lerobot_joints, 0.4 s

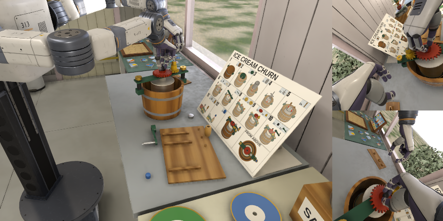R joints 89 8 -86 76 90 -56 -4, 568 141 991, 0 0 -100, 32 95 0, 11, tips 16 34 125, 23 59 125, 6 60 125, -10 41 62, -21 40 56. L joints 108 66 -107 99 91 -51 10, 591 319 1012, 0 0 -100, -91 41 0, 34, tips 15 -22 124, 24 -71 125, 6 -71 126, -10 -40 66, -22 -39 59. Torso joints 674. Base. Camera 724 -758 1341, -13 84 -53, 99 15 0
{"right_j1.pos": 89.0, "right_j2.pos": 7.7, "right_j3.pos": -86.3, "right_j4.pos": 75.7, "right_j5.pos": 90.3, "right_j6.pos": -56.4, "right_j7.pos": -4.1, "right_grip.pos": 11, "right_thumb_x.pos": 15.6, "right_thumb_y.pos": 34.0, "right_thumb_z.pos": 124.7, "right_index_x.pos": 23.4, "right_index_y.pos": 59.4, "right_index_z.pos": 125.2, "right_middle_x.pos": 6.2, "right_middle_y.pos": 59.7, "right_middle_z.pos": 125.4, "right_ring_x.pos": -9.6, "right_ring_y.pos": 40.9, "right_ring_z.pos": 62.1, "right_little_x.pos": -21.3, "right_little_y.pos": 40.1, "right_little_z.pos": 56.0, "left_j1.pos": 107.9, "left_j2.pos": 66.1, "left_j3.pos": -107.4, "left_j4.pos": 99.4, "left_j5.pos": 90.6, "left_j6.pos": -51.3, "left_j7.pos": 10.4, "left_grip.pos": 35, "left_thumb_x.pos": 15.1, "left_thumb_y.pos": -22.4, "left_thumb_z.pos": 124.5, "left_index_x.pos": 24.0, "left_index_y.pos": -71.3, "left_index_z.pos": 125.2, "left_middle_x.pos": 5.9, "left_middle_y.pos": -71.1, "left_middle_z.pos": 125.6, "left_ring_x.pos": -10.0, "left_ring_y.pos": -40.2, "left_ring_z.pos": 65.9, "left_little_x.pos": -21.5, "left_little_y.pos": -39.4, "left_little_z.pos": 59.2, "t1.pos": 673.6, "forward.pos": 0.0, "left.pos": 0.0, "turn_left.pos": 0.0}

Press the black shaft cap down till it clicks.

{"right_j1.pos": 87.2, "right_j2.pos": 6.4, "right_j3.pos": -83.2, "right_j4.pos": 71.3, "right_j5.pos": 96.3, "right_j6.pos": -59.9, "right_j7.pos": -19.0, "right_grip.pos": 0, "right_thumb_x.pos": 15.1, "right_thumb_y.pos": 38.1, "right_thumb_z.pos": 122.9, "right_index_x.pos": 23.7, "right_index_y.pos": 57.8, "right_index_z.pos": 125.4, "right_middle_x.pos": 6.1, "right_middle_y.pos": 57.2, "right_middle_z.pos": 124.4, "right_ring_x.pos": -9.7, "right_ring_y.pos": 41.1, "right_ring_z.pos": 62.0, "right_little_x.pos": -21.0, "right_little_y.pos": 40.1, "right_little_z.pos": 55.8, "left_j1.pos": 107.9, "left_j2.pos": 66.2, "left_j3.pos": -107.4, "left_j4.pos": 99.5, "left_j5.pos": 90.5, "left_j6.pos": -51.3, "left_j7.pos": 10.5, "left_grip.pos": 36, "left_thumb_x.pos": 15.2, "left_thumb_y.pos": -22.1, "left_thumb_z.pos": 124.5, "left_index_x.pos": 23.9, "left_index_y.pos": -71.5, "left_index_z.pos": 125.2, "left_middle_x.pos": 5.9, "left_middle_y.pos": -71.3, "left_middle_z.pos": 125.7, "left_ring_x.pos": -10.0, "left_ring_y.pos": -40.2, "left_ring_z.pos": 65.6, "left_little_x.pos": -21.0, "left_little_y.pos": -39.5, "left_little_z.pos": 58.7, "t1.pos": 673.6, "forward.pos": 0.0, "left.pos": 0.0, "turn_left.pos": 0.0}
